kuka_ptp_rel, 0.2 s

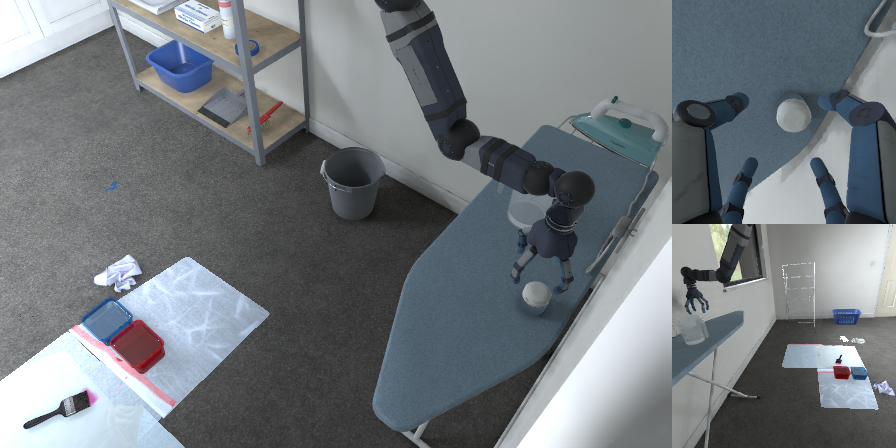R joints 27 31 74 0 -105 19, 424 -212 1006, 1 -1 -100, 70 -71 1, 108, tips 0 -62 146, 62 0 147, 0 62 146, -62 0 147. Torso joints 566. Base. Camera 229 -1039 1994, -22 62 -76, 95 32 -1

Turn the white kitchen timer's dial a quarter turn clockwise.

PTP_REL {A1 0.04, A2 -2.23, A3 7.45, A4 0.06, A5 -5.21, A6 -0.10}
GRIP(109.5)
